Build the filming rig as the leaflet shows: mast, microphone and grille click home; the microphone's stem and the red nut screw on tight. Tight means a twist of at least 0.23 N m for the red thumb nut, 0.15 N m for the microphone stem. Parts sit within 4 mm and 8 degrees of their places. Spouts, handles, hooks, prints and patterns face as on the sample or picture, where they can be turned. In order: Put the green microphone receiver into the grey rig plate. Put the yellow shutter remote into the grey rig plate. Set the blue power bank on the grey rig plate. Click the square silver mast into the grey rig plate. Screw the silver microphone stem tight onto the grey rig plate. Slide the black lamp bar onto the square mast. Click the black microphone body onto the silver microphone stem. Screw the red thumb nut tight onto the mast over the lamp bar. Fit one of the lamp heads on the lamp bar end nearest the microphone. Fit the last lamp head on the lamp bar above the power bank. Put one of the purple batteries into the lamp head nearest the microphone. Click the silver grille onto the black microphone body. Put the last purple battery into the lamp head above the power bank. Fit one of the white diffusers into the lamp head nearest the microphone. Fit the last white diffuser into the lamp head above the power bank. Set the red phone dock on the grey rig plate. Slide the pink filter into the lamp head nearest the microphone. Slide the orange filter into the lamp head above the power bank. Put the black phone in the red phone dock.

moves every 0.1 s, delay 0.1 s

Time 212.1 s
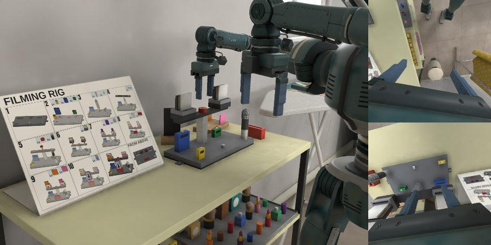C516 R527576585499600501440500420048e586531630 L547553466500600500545500411110e599509411

R519521500
R508513500
hold
hold
R499500500
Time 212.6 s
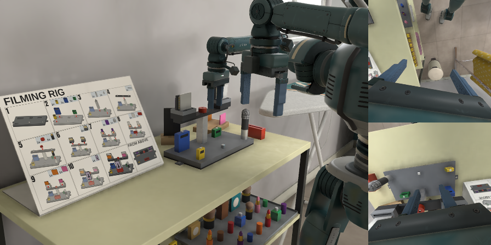C516 R532582585499600501442500419048e591529631 L547553466500600500546500411110e599509411

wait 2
B501500496
B502501485
B504503468
B507504452
B509505440
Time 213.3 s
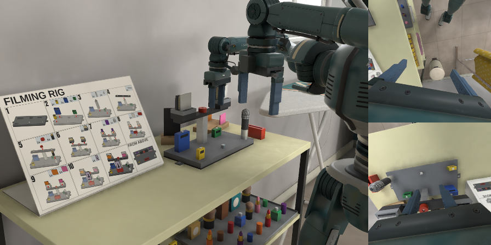C516 R536582590499600501437500423048e600529633 L544553470500600500540500408110e590509414

B509506432
B509506428
B509506430
B509505435
B508504445
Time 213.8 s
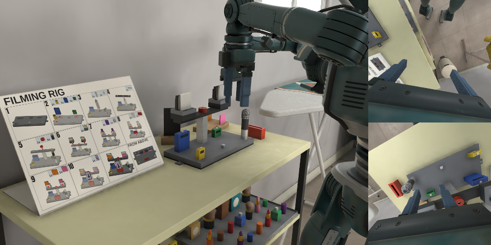C516 R555582609499600501420500440048e628529635 L534553491500600500516500401110e565509424

B506503458
B503502474
hold
hold
hold
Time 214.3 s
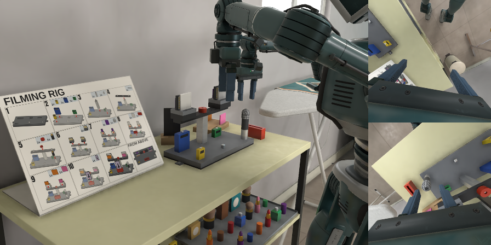C516 R565582616499600501414500449048e638529634 L531553500500600500506500400110e557509430

hold
hold
R505502508500499500500
R511504518500498500500
R518507530500496500500
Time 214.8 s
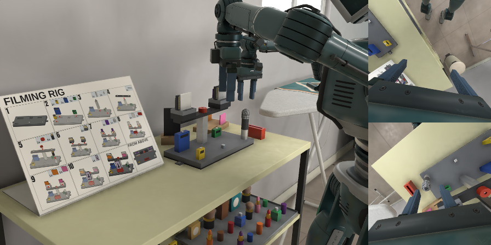C516 R566583617500600501414500449048e639529634 L531553500500600500506500400110e557509430

R523510539500493500500
R526515543500491500500
R525522541500490500500e520499491
R520534533500490500500e512503495
R515544524500490499500e502504500
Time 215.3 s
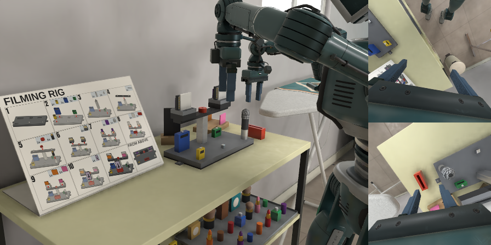C516 R578591637499600500422499437048e652526628 L531553500500600500506500400110e557509430

R509549515501491499500e496504503
R505548509501492500500e491505505
R503539504500494500500e491505505
R501527501500496500500e493504504
R500514500
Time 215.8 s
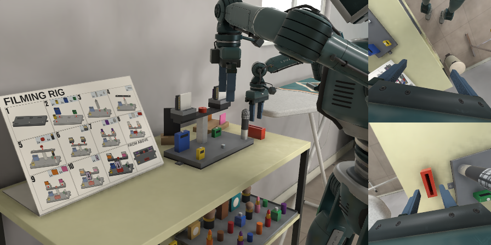C516 R581614643500600499432499427048e648529631 L531553500500600500506500400110e557509430

hold
R500500500
hold
R500501500
R500509500
R500517500
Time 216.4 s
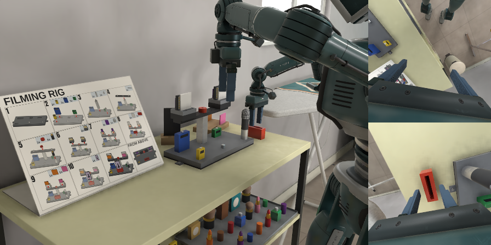C516 R581618643500600499432500426048e647529631 L531553500500600500506500400110e557509430

R499522500
R500520500
R500513500
hold
hold
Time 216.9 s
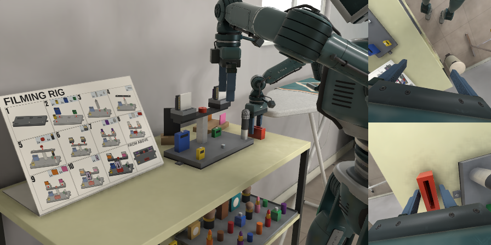C516 R581626643500600499432500426048e643530633 L531553500500600500506500400110e557509430

R500499500500500500479
hold
hold
hold
R500499500
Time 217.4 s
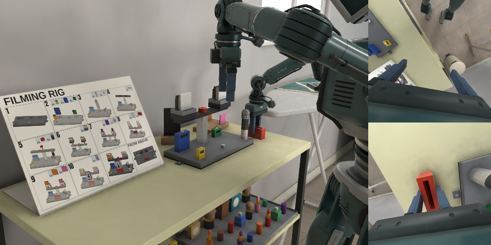C516 R581625643500600499432500426031e643530633 L531553500500600500506500400110e557509430

R500490499500502500500
R500480497500505500500
R501472491500508500500e514497494
R501469484500512500500
R501474477500515500500
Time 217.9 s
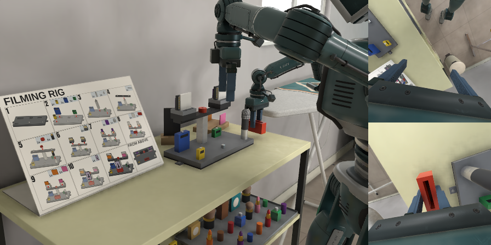C516 R581615640500600500425500434031e649529630 L531553500500600500506500400110e557509430

R501483472500517500500
R501491468500518500500
R501496467499519500500
R501499466499520500500e501501500
R501500466499519500500e500503501
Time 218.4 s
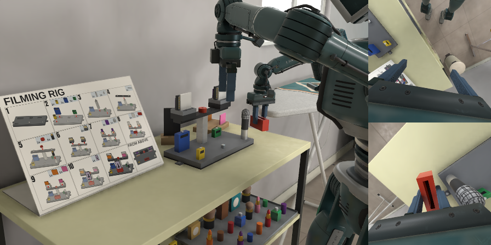C516 R582610624500600500407500462031e651526629 L531553500500600500506500400110e557509430

R500500466500519500500e497503502
R498501466500519500500e493503504
R494501467500519500500
R489501469499519500500
R483501472499519500500
